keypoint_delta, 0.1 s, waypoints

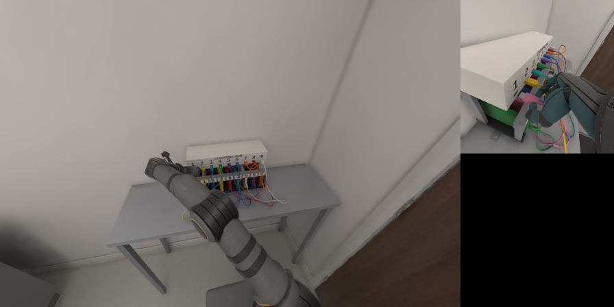R -171 512 536, -8 83 55, 99 0 14, 5, tips 15 26 91, 15 50 92, 6 37 53. Base. Camera 1543, 0 59 81, 100 0 0

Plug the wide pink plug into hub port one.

R498499507505502498494501498t500507497i501493496m500499501 B500500500
